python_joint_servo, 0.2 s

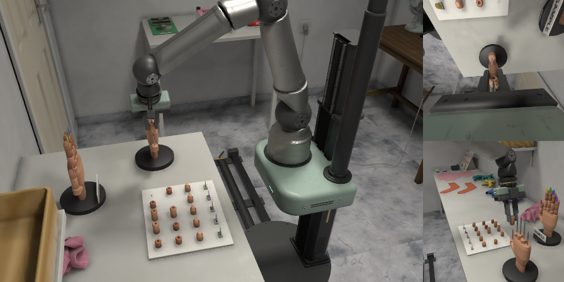R joints -8 13 -4 106 -19 64 103, 494 -33 194, 0 -31 -95, 100 0 0, 18. Torso joints 416. Camera 561 989 841, -20 -79 -58, -97 24 0
arm.servo_j([-0.136, 0.229, -0.067, 1.850, -0.330, 1.110, 1.798])
arm.gripper.move(0.018)
torso.move(0.416)

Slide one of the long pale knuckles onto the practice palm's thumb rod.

arm.servo_j([-0.117, 0.216, -0.079, 1.861, -0.331, 1.103, 1.769])
arm.gripper.move(0.000)
